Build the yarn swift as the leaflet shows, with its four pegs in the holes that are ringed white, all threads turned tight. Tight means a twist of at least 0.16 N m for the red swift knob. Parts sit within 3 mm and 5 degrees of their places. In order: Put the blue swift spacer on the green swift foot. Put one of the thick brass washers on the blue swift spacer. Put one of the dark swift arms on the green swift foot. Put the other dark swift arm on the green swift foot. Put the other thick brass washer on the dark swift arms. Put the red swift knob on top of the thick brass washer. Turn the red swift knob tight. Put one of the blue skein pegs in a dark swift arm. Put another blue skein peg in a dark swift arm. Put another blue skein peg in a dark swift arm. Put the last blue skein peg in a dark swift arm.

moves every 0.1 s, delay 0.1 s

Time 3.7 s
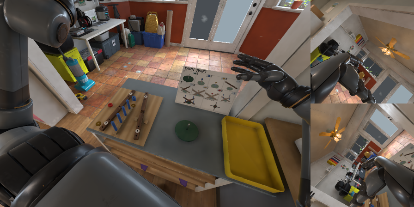C549 R567548331409498542542503591096t517487622i529606623m506607625r482607621e595608222 L451507373562500578576524440096t517513622i529394623m506393625r482393621e393580288 E532548

B463502444
R500498496 L500498496 B457503435
B453503429
L500500500 B450503426
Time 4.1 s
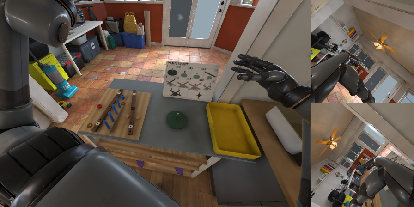C549 R567548331409498542542503591096t517487622i529606623m506607625r482607621e594608223 L451506373562500578576524440096t517513622i529394623m506393625r482393621e392580289 E532548

B449504424
B448504423
B450504427
B454503433
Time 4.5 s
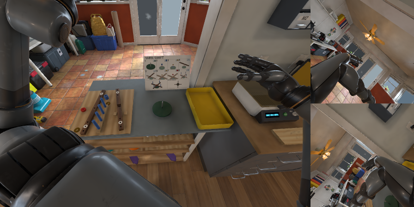C549 R567547331409498542542503591096t517487622i529606623m506607625r482607621e594608223 L452506373562499578576524440096t517513622i529394623m506393625r482393621e392580290 E532548

B458503439
B464502448
L499501502 B471501458
B479501470
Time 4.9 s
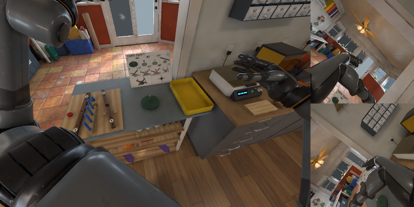C548 R567547331409498542542503591096t517487622i529606623m506607625r482607621e595608224 L451506373562499578576524440096t517513622i529394623m506393625r482393621e393580290 E532548

R500501503 L499501503 B487501482
hold
R499501504 L499501503 B500500503
L500501503 B501500510
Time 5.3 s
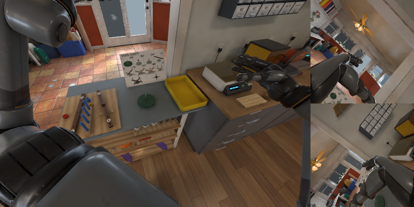C549 R567547331409498542542503591096t517487622i529606623m506607625r482607621e595608223 L451506373562500578576524440096t517513622i529394623m506393625r482393621e393581289 E532548

B500500516
B500500523
L498499497 B500500529
B500500535
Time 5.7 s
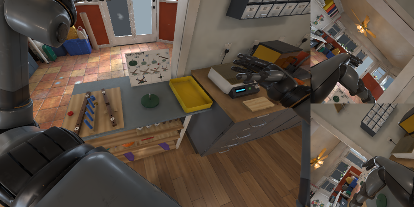C549 R567547332409498542542503591096t517487622i529606623m506607625r482607621e595608222 L451506373562500578576524440096t517513622i529394623m506393625r482393621e393581290 E532548

B500500541
B500500546
R499500501 L499500500 B500500551
B500500557
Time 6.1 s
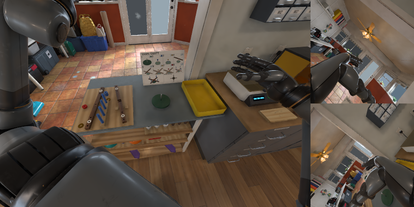C549 R566548332409498542542503591096t517487622i529606623m506607625r482607621e595608223 L451506373562500578576524440096t517513622i529394623m506393625r482393621e392581289 E532548

B500500561
B500500566
B500500570
B500500574
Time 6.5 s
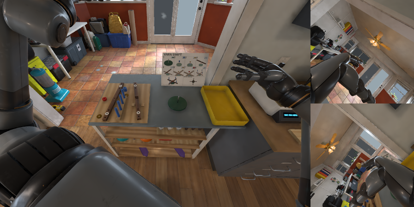C549 R566547332409498542542503591096t517487622i529606623m506607625r482607621e595608221 L450506373562500578576524440096t517513622i529394623m506393625r482393621e395581291 E532548

L499499499 B500500576
B500500580
B500500583
B500500584
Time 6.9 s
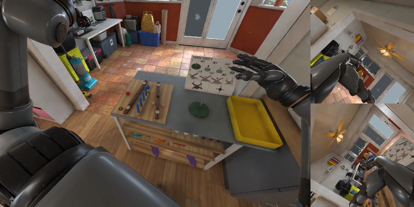C549 R566547332409498542542503591096t517487622i529606623m506607625r482607621e595608223 L450506373562500578576524440096t517513622i529394623m506393625r482393621e393581289 E532548

R499500500 B500500586
B500500587
L499500499 B500501588
B500501588
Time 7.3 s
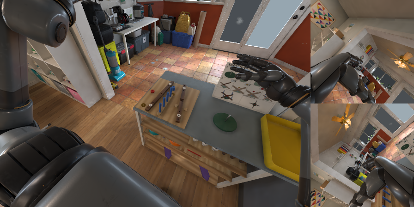C549 R566548332409498542542503591096t517487622i529606623m506607625r482607621e595608223 L450506373562500578576524440096t517513622i529394623m506393625r482393621e393581288 E532548

B500501587
B499501587
B499501586
B500501584
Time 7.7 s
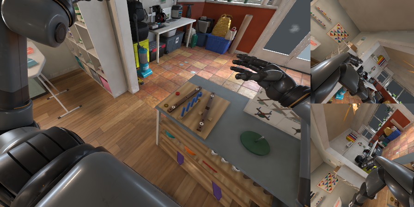C549 R566548332409498542542503591096t517487622i529606623m506607625r482607621e595608220 L450506373562500578576524440096t517513622i529394623m506393625r482393621e395581292 E532548

B500501580
R501500500 B500501577
B500501575
B500501572
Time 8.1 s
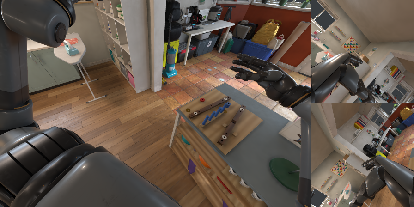C549 R566548332409498542542503591096t517487622i529606623m506607625r482607621e595608223 L450506373562500578576524440096t517513622i529394623m506393625r482393621e393581288 E532548

L501500500 B499501567
B499501563
B499501558
R501500499 B500501553
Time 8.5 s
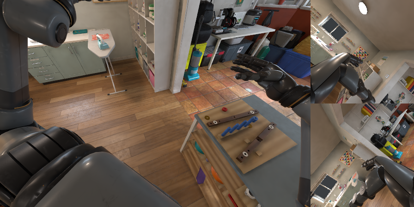C549 R566547332409498542542503591096t517487622i529606623m506607625r482607621e595608223 L450506373562500578576524440096t517513622i529394623m506393625r482393621e393581289 E532548

R501500499 B500501547
B499501541
L501499500 B499501536
L501499499 B500501531
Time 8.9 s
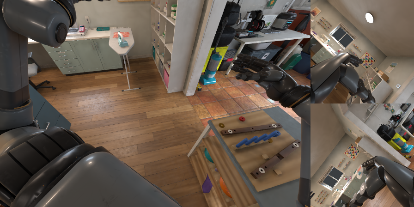C549 R566548332409498542542503591096t517487622i529606623m506607625r482607621e595608223 L450506373562500578576524440096t517513622i529394623m506393625r482393621e393581289 E532548

R501499499 B500501524
B499501517
R502500499 L502500501 B499501511
hold
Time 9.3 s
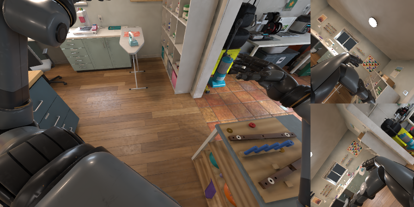C549 R567547331409498542542503591096t517487622i529606623m506607625r482607621e595608223 L451506373562500578576524440096t517513622i529394623m506393625r482393621e393581289 E532548

B503501497
B509501487
R501501502 B517501473
R503502503 L504502504 B524500457
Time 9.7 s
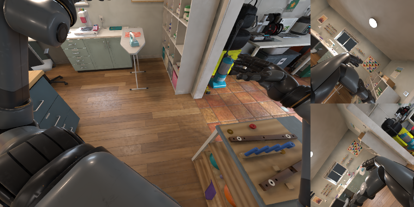C548 R567547332409498542542503591096t517487622i529606624m506607625r482607621e595608224 L451506373562499578576524440096t517513622i529394623m506393625r482393621e393581289 E532548

B532499443
L506500502 B538498431
R504501500 B544497423
B548496417
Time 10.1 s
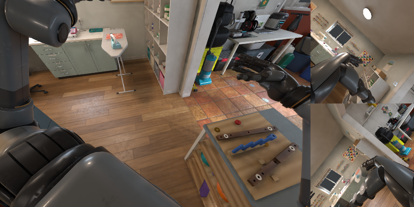C549 R567547331409498542542503591096t517487622i529606623m506607625r482607621e594608223 L451506373562499578576524440096t517513622i529394623m506393625r482393621e390580285 E532548

B552495413
L502500501 B555494410
L503500501 B557493410
B557493412
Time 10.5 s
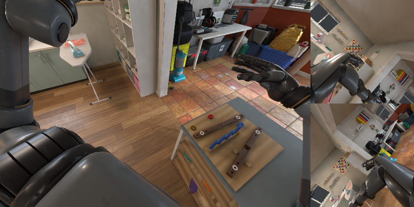C549 R567547331409498542542503591096t517487622i529606623m506607625r482607621e595608222 L452506373562500578576524440096t517513622i529394623m506393625r482393621e393580289 E532548

B557493416
B554494422
B551494428
B547495434
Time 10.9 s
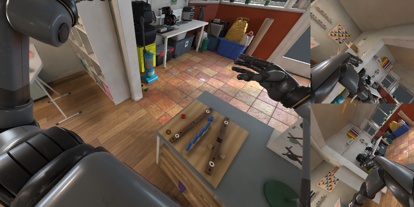C549 R567548331409498542542503591096t517487622i529606623m506607625r482607621e595608222 L452506373562500578576524440096t517513622i529394623m506393625r482393621e393580289 E532548

L499499497 B541495444
L498499497 B536496454
B529497464
R498499498 B522497475
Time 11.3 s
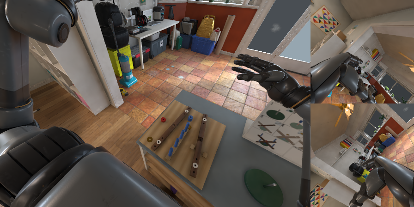C549 R567548331409498542542503591096t517487622i529606623m506607625r482607621e593608222 L451506373562500578576524440096t517513622i529394623m506393625r482393621e390580286 E532548

L496499497 B513497485
R496498498 L495499496 B506498494
R496498498
hold
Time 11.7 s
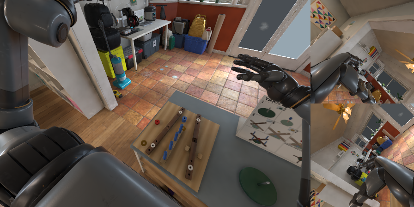C549 R567548331409498542542503591096t517487622i529606623m506607625r482607621e595608223 L451506373562500578576524440096t517513622i529394623m506393625r482393621e393581289 E532548

hold
hold
hold
hold
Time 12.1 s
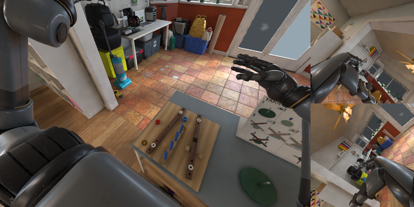C549 R567547331409498542542503591096t517487622i529606623m506607625r482607621e595608223 L451506373562500578576524440096t517513622i529394623m506393625r482393621e393581289 E532548

hold
hold
hold
B500500500 E499500
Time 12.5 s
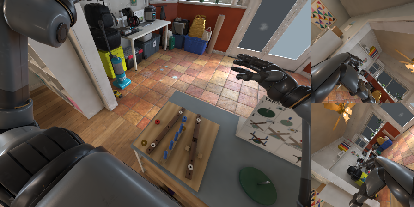C549 R567547331409498542542503591096t517487622i529606623m506607625r482607621e595608223 L451506373562500578576524440096t517513622i529394623m506393625r482393621e393581289 E532548

E484505
E456513
E421524
E392532
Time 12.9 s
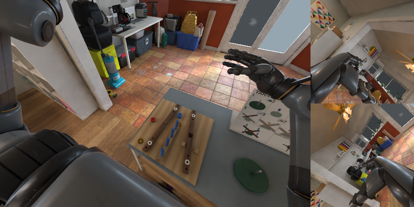C551 R551547341404498529529503596096t517487622i529606623m506607625r482607621e595607238 L430505365550500587584524452096t517513622i529394623m506393625r482393621e385580273 E523551

E376537
E378536
E397531
E430521
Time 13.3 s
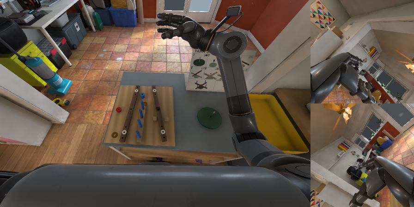C560 R491544354402498478478503598096t517487622i529606623m506607625r482607621e580605285 L374503316501500600597524499096t517513622i529394623m506393625r482393621e379577214 E494559

hold
hold
hold
hold
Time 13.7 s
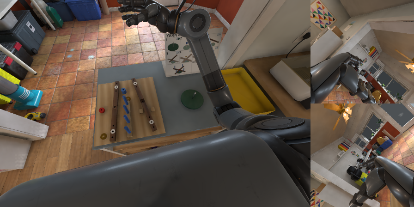C562 R476543353406498466466503594096t517487622i529606623m506607625r482607621e572604296 L364502300489500599596524511096t517513622i529394623m506393625r482393621e383576200 E487562

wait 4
Rr501487501
Rr503461495
Rr505439469
Rr504448452
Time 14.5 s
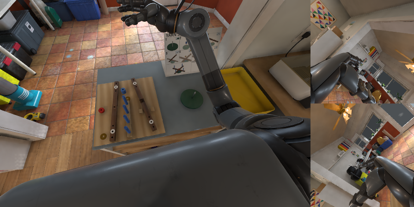C562 R476543353406498466466503594096t517487622i529606623m506607625r484581620e572604296 L364502300489500599596524511096t517513622i529394623m506393625r482393621e383576200 E487562

Rr501473452
hold
Rr500500491
Rt500501500i500499500m500499500r500500497
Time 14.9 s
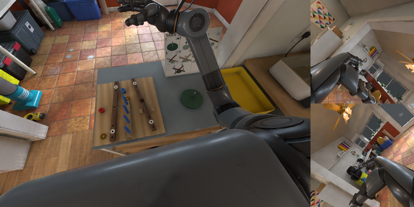C562 R476543353406498466466503594096t517487622i529606623m506607625r487540568e572604296 L364502300489500599596524511096t517513622i529394623m506393625r482393621e383576200 E487562

R500498500t500506502i499494501m500493500
R500497500t500512502i499489501m500488500
R500497500t500514502i499486501m500488500
Rt500511500i499488500m500488500
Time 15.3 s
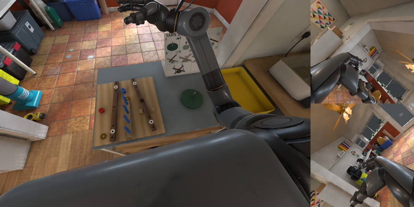C562 R476542353406498466466503594081t517498624i528595625m506596625r487540567e572604296 L364502300489500599596524511096t517513622i529394623m506393625r482393621e383576200 E487562

Rt500509499i499488500m500488500
Rt500509499i499491500m500488500
Rt500505500i500495500m500495500
Rt500505500i500497500m500496500
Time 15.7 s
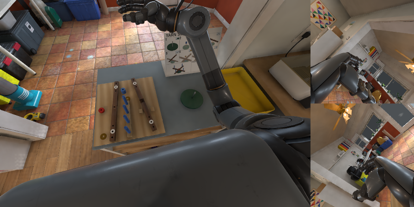C562 R476542353406498466466503594058t517508623i527583625m506583625r487540567e572603296 L364502300489500599596524511096t517513622i529394623m506393625r482393621e383576200 E487562

R498498497498499502500t500505500i500498500
R493494491494496506500t500501500i500499500m500499500
R488490485489493510500t500502500i500499500m500499500e491505497
R484485479484491514500e489506496
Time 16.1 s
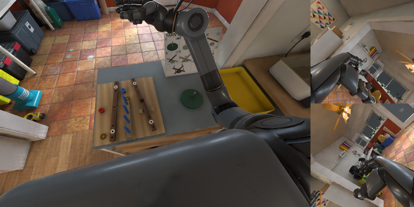C562 R474540350408491463462506592054t517511624i527581625m506582625r487540567e571604296 L364502300489500599596524511096t517513622i529394623m506393625r482393621e383576200 E487562

R481480473478487519500t500501500e484509494
R480475469471483523500e479511492
R482471470465480524500e476511491
R487468475459477526500e473510490
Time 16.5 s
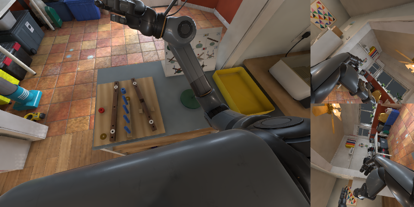C562 R466528337429444457436527572052t517512624i527581625m506582625r487540567e562609293 L364502300489500599596524511096t517513622i529394623m506393625r482393621e383576200 E487562

R493469488454475527500e474509490
R498477507450474525500e478506493
R501487527446473523500i500501500e483503496
R502500545444475521500e488500499
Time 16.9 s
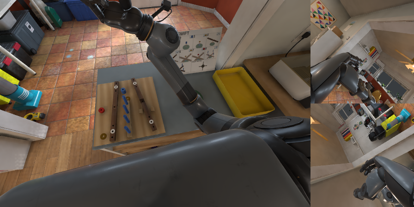C562 R465516337464407489409532525052t517512624i527581625m506582625r487540567e554611291 L364502300489500599596524511096t517513622i529394623m506393625r482393621e383576200 E487562

R501514557442476519500e491499502
R496528564440476518500e493498504
R490541563439476518500e495497505
R484554558437476518500
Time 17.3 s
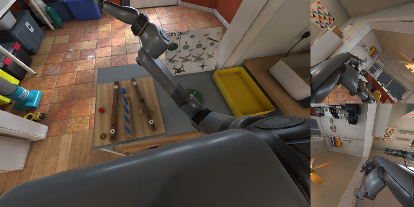C562 R464524364481421559404503472053t517512624i527582625m506582625r487540567e549610291 L364502300489500599596524511096t517513622i529394623m506393625r482393621e383576200 E487562

R478565550435476518500
R473572539434478518500
R469576526434480517500
R466578511435481516500
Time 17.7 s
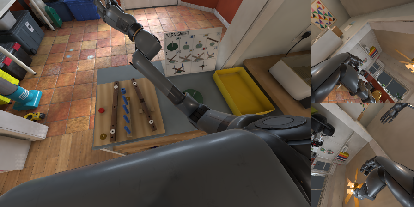C562 R452560386461505592426439472053t517512624i527582625m506582625r487540567e547609294 L364502300489500599596524511096t517513622i529394623m506393625r482393621e383576200 E487562

R466577498436483514500
R469575488437486512500
R474570482439489510500
R483567480443492507500
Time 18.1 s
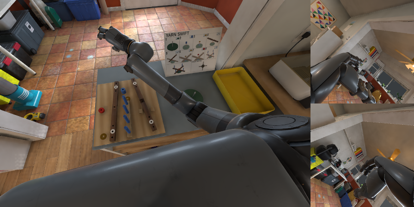C562 R437595380439564546441424527053t517512624i527582625m506582625r487540567e544607295 L364502300489500599596524511096t517513622i529394623m506393625r482393621e383576200 E487562

R495566482448495505500e505498504
R507565487452499503500e511498505
R518562493457502502500e513498504
R524558497462505501500e514499502
